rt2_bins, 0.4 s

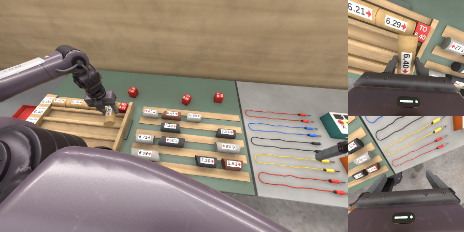R 408 -368 257, 0 0 -100, -1 -100 0, 110. L 319 479 112, 0 -1 -100, 53 -85 0, 47. Base. Head 26 57. Camera 117 32 654, 49 24 -84, 43 -90 0

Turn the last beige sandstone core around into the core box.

0 128 128 128 128 128 128 0 103 203 128 127 127 209 185 128 128 128 128 128
